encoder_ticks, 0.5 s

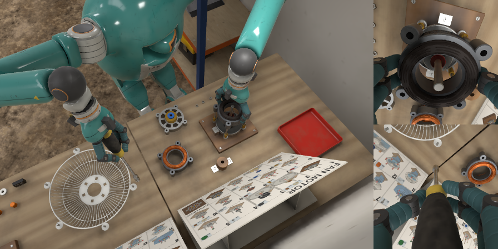R joints 125 112 -71 121 105 -90 -84, 439 -371 261, 35 0 -94, -52 83 -19, 15, tips 0 -17 145, 12 15 146, -12 16 146. L joints 141 43 -105 90 -60 72 64, 505 11 133, -1 -1 -100, 100 -5 -1, 82, tips 0 54 146, 12 -46 146, -12 -45 146. Torso joints 386. Base. Camera 777 -405 930, -37 29 -88, 66 75 -3
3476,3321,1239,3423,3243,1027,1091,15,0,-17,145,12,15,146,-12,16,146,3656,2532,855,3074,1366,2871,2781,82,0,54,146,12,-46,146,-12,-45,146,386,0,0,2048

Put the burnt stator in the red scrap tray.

3477,3322,1240,3423,3244,1025,1092,0,0,4,135,12,-1,138,-12,-2,138,3723,2545,882,3018,1426,2961,2743,68,0,13,139,12,-12,139,-12,-12,138,386,0,0,2048
